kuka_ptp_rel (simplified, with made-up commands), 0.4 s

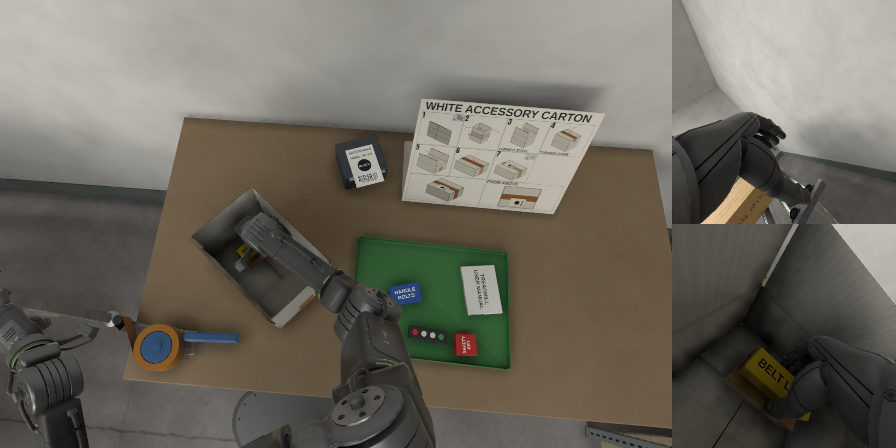R joints 22 18 -37 66 24 -49 7, 517 -152 67, -16 -6 -98, 93 32 -17, 41, tips 13 12 105, 18 67 105, 3 66 105, -10 66 103, -23 68 92. L joints -7 13 -13 124 -38 -60 47, 498 252 325, 52 24 -82, -74 -35 -57, 70, tips 12 2 105, 17 -80 105, 3 -81 105, -11 -81 102, -23 -81 89. Torso joints 924. Base. Camera 163 -210 1066, 29 -14 -95, -45 -89 0

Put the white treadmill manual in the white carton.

R: PTP_REL {A1 -0.69, A2 3.13, A3 1.23, A4 11.06, A5 0.16, A6 -8.55, A7 2.60}
R: GRIP(41.6)
L: GRIP(69.5)
